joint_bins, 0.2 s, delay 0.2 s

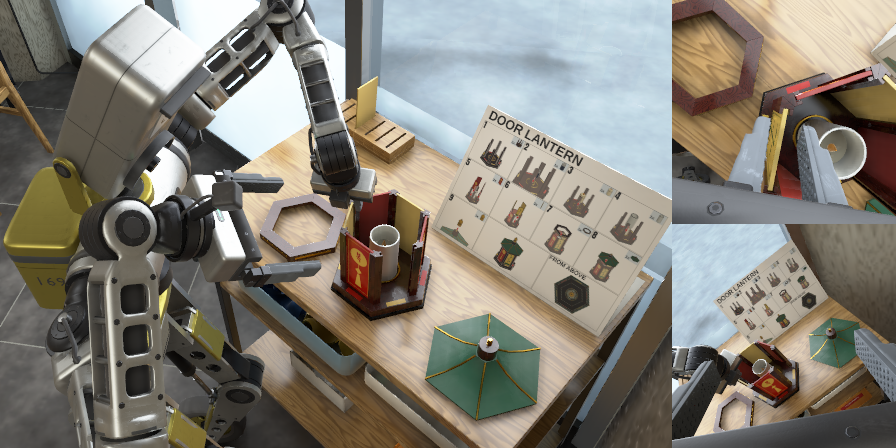R joints 114 60 -39 125 -76 91 58, 322 -167 547, 73 49 -48, 43 -87 -24, 110. L joints 124 37 -123 121 -83 86 153, 381 210 199, 10 36 -93, 98 -22 2, 24. Torso joints 415. Base. Camera 410 -696 1133, -4 67 -74, 100 5 -1

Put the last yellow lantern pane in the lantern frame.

128 128 128 128 128 128 128 255 134 177 125 134 106 129 83 56 128 128 128 128
